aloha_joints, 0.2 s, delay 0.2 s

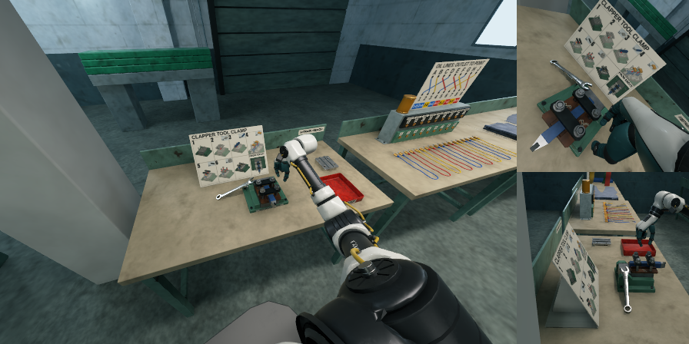R joints 26 40 88 41 -85 -2, 515 -464 1028, -12 2 -99, 99 3 -12, 18, tips 15 24 125, 15 70 126, 7 43 74, -10 40 66, -21 39 60. Torso joints 456. Base. Camera 63 -51 1568, 65 -41 -65, -53 -85 0
[0.460, 0.691, 1.533, 0.721, -1.476, -0.042, 0.19, 0.015, 0.024, 0.125, 0.015, 0.070, 0.126, 0.007, 0.043, 0.074, -0.010, 0.040, 0.066, -0.021, 0.039, 0.060, 0.456, 0.000, 0.000, 0.000]

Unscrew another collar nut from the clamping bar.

[0.566, 0.612, 1.454, 0.496, -1.609, 0.333, 0.19, 0.015, 0.024, 0.124, 0.015, 0.070, 0.125, 0.007, 0.043, 0.074, -0.010, 0.040, 0.066, -0.021, 0.039, 0.059, 0.456, 0.000, 0.000, 0.000]
